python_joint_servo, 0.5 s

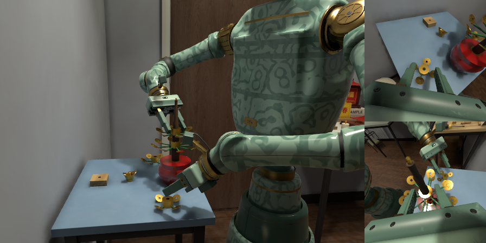R joints 61 51 -78 113 -92 54 -66, 390 -74 176, -6 77 -64, 100 8 0, 45. L joints 38 41 -66 100 -133 35 -21, 466 75 60, 39 -67 -64, -87 -50 -1, 45. Torso joints 368. Base. Camera 744 632 383, -46 -86 -23, -88 47 2
right.servo_j([1.071, 0.896, -1.358, 1.966, -1.609, 0.937, -1.149])
right.gripper.move(0.045)
left.servo_j([0.670, 0.718, -1.154, 1.751, -2.323, 0.615, -0.371])
left.gripper.move(0.045)
torso.move(0.368)
base.move(0.000, 0.000, 0.000)

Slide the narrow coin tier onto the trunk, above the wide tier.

right.servo_j([1.094, 0.976, -1.325, 1.990, -1.542, 1.000, -1.216])
